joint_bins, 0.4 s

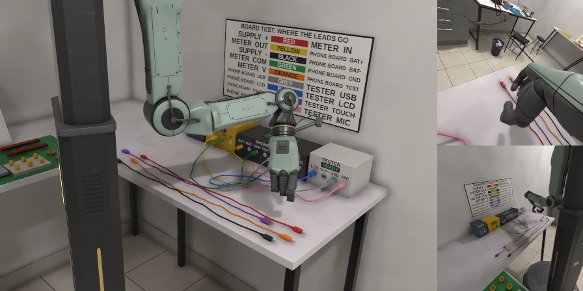R joints -1 -5 101 -32 -108 123, 407 -109 72, 16 -3 -99, -58 -81 -7, 18, tips 22 30 129, 23 82 130, 8 52 89, -13 48 80. Torso joints 801. Base. Camera -195 -1003 643, 36 85 -38, 93 -38 3

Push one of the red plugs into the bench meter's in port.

142 139 96 136 113 179 40 128 128 128 128 128 128 128 128 128 128 128 128 128 128 128 128
